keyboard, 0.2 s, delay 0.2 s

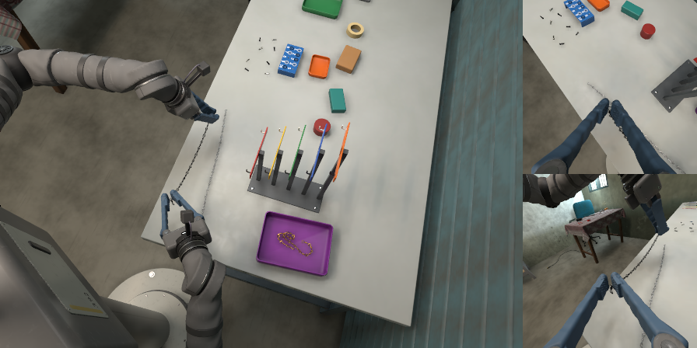R -180 862 313, -42 38 82, 90 4 44, 6. L -92 862 562, 45 87 22, 44 0 -90, 5. Camera 1781, 5 91 41, 100 -6 0

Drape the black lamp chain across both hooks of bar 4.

R> d25 r38 s2 k3 q1 x6 L> d24 r38 s4 e2 l2 x5
